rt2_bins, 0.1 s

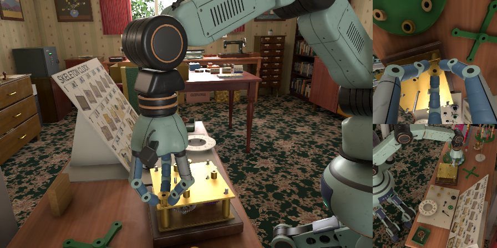R 371 462 94, -1 1 -100, 97 -25 -1, 19, tips 0 -18 146, 15 8 146, -15 9 146. Base. Camera 200 816 360, 32 -89 -33, -94 -33 -2

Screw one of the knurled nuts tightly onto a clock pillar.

0 128 128 128 128 129 86 247 128 128 128 128 128 128 128 128 128 128 128 128
